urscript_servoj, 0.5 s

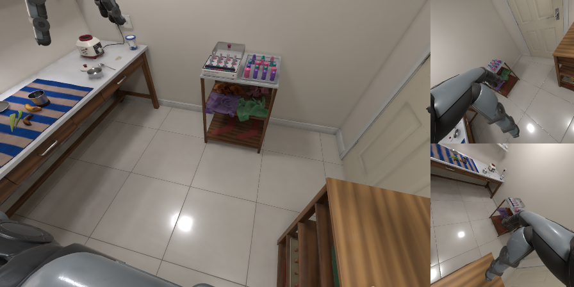R joints 20 77 28 130 107 -97 11, 421 -279 1406, -1 0 -100, 76 65 -1, 96, tips 17 -13 122, 29 106 123, 6 107 125, -18 107 121. L joints 15 89 44 124 110 -103 25, 392 328 1486, 0 1 -100, -94 34 0, 96, tips 17 13 122, 29 -106 123, 6 -107 125, -18 -107 121. Torso joints 842. Base. Head 17 49. Camera 126 24 1594, 63 20 -75, 30 -95 0
servoj([0.3468, 1.3482, 0.4973, 2.2711, 1.8665, -1.6933, 0.1959]) # right
rq_move(0) # right
set_thumb([0.017, -0.013, 0.122]) # right
set_index([0.029, 0.106, 0.123]) # right
set_middle([0.006, 0.107, 0.125]) # right
set_ring([-0.018, 0.107, 0.121]) # right
servoj([0.2616, 1.5541, 0.7651, 2.1647, 1.9194, -1.7970, 0.4364]) # left
rq_move(0) # left
set_thumb([0.017, 0.013, 0.122]) # left
set_index([0.029, -0.106, 0.123]) # left
set_middle([0.006, -0.107, 0.125]) # left
set_ring([-0.018, -0.107, 0.121]) # left
set_torso([0.842])
set_base([0.000, 0.000, 0.0000])
set_head([0.3046, 0.8539])

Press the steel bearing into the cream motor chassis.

servoj([0.3411, 1.3435, 0.5086, 2.2734, 1.8679, -1.6991, 0.1950]) # right
set_index([0.029, 0.106, 0.124]) # right
servoj([0.2636, 1.5566, 0.7652, 2.1672, 1.9217, -1.7957, 0.4404]) # left
set_base([0.001, 0.000, -0.2409])
